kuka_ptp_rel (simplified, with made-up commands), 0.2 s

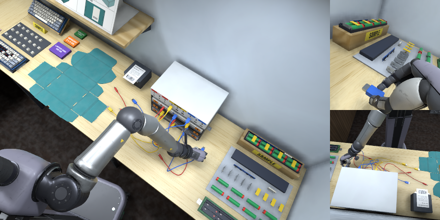R joints 104 13 -35 92 27 22 68, 459 -531 75, 49 -16 -86, -16 -98 9, 5, tips 14 27 105, 13 51 106, 6 37 53, -8 36 47. Torso joints 835. Base. Camera 81 -424 1130, 44 12 -89, 36 -93 5

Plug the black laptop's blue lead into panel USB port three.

PTP_REL {A1 -4.49, A2 0.75, A3 0.15, A4 -4.20, A5 1.51, A6 -0.08, A7 -0.24}
GRIP(0.0)
SET_thumb({thumb_x 0.1, thumb_y 3.4, thumb_z -1.1})
SET_index({index_x 1.3, index_y -4.0, index_z -2.0})
